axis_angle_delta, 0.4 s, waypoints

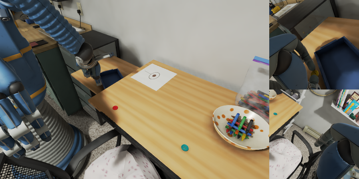R 597 60 1058, 0 0 -100, 100 0 0, 154, tips 26 -17 196, 37 167 199, 7 168 200, -22 168 194. L 306 446 821, 0 6 -100, 93 -37 -2, 6, tips 29 -51 176, 33 -96 179, 11 -70 109, -18 -67 97. Camera 1001 85 1371, -54 53 -65, 72 69 -4

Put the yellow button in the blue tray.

right position: 0.0 0.0 0.0; rotation: -0.08 -1.00 0.06 0.1
left position: 2.0 6.4 2.6; rotation: -0.96 0.22 -0.14 1.9; gripper: 0.0; thumb: 0.0 -0.3 -0.1; index: 0.0 0.4 -0.2; middle: 0.0 0.0 0.0; ring: 0.0 0.0 0.0
